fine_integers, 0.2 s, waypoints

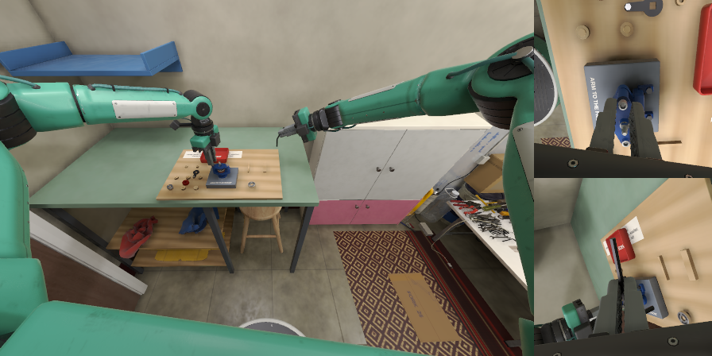R 761 20 177, 21 84 -50, -11 -48 -87, 4. L 640 276 115, 0 0 -100, 99 -12 0, 14. Camera 138 11 536, 71 8 -70, 11 -99 0
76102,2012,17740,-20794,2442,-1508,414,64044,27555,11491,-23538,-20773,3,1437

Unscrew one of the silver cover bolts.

76078,1969,17762,-20788,2442,-1508,1,64060,27528,12310,-27420,-15366,-39,1437
